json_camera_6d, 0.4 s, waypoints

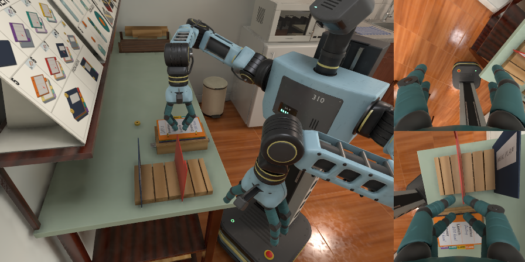R -55 -22 776, 0 90 43, -99 5 -9, 13, tips 19 -14 131, 19 15 131, -19 15 131, -19 -14 131. L 130 185 530, -5 78 62, -67 -49 56, 112, tips 19 66 131, 19 -66 131, -19 -66 131, -19 66 131. Base. Camera 1449, 6 -78 -62
{"right": {"position": [-0.055, -0.022, 0.776], "rotation": [0.100, 0.430, -0.897, -0.995, 0.047, -0.089], "gripper": 0.013, "thumb": [0.019, -0.014, 0.131], "index": [0.019, 0.015, 0.131], "middle": [-0.019, 0.015, 0.131], "ring": [-0.019, -0.014, 0.131]}, "left": {"position": [0.130, 0.185, 0.530], "rotation": [-0.742, 0.385, -0.548, -0.668, -0.491, 0.559], "gripper": 0.112, "thumb": [0.019, 0.066, 0.131], "index": [0.019, -0.066, 0.131], "middle": [-0.019, -0.066, 0.131], "ring": [-0.019, 0.066, 0.131]}, "base": [0.000, 0.000, 0.000]}

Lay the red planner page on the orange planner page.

{"right": {"position": [-0.062, 0.031, 0.773], "rotation": [0.220, 0.472, -0.854, -0.973, 0.043, -0.227], "gripper": 0.014, "thumb": [0.019, -0.015, 0.130], "index": [0.019, 0.015, 0.130], "middle": [-0.019, 0.015, 0.131], "ring": [-0.019, -0.015, 0.131]}, "left": {"position": [0.130, 0.186, 0.530], "rotation": [-0.743, 0.385, -0.548, -0.667, -0.493, 0.559], "gripper": 0.112, "thumb": [0.019, 0.066, 0.131], "index": [0.019, -0.066, 0.131], "middle": [-0.019, -0.066, 0.131], "ring": [-0.019, 0.066, 0.131]}, "base": [0.000, 0.000, 0.000]}
